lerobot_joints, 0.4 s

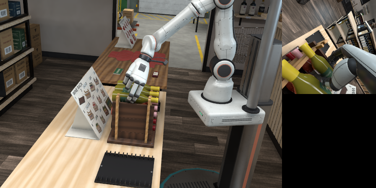R joints 14 3 131 44 45 -151, 537 -9 250, 35 -19 -92, 27 96 -10, 51, tips 22 29 177, 33 102 178, 9 100 178, -14 61 79, -31 60 72. Torso joints 584. Base. Camera 796 1380 897, -20 -89 -41, -98 19 6
{"j1.pos": 14.0, "j2.pos": 2.9, "j3.pos": 130.6, "j4.pos": 44.2, "j5.pos": 44.8, "j6.pos": -151.2, "grip.pos": 38, "thumb_x.pos": 22.2, "thumb_y.pos": 28.7, "thumb_z.pos": 176.5, "index_x.pos": 33.4, "index_y.pos": 102.0, "index_z.pos": 178.5, "middle_x.pos": 9.0, "middle_y.pos": 100.5, "middle_z.pos": 178.3, "ring_x.pos": -14.1, "ring_y.pos": 61.5, "ring_z.pos": 79.4, "little_x.pos": -31.2, "little_y.pos": 59.7, "little_z.pos": 72.2, "t1.pos": 584.4, "forward.pos": 0.0, "left.pos": 0.0, "turn_left.pos": 0.0}

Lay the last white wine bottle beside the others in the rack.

{"j1.pos": 14.0, "j2.pos": 3.0, "j3.pos": 130.5, "j4.pos": 43.8, "j5.pos": 45.1, "j6.pos": -151.3, "grip.pos": 45, "thumb_x.pos": 22.0, "thumb_y.pos": 22.7, "thumb_z.pos": 176.5, "index_x.pos": 33.5, "index_y.pos": 109.3, "index_z.pos": 178.5, "middle_x.pos": 9.1, "middle_y.pos": 108.9, "middle_z.pos": 178.4, "ring_x.pos": -14.1, "ring_y.pos": 60.5, "ring_z.pos": 81.4, "little_x.pos": -31.2, "little_y.pos": 58.7, "little_z.pos": 74.2, "t1.pos": 584.4, "forward.pos": 0.0, "left.pos": 0.0, "turn_left.pos": 0.0}
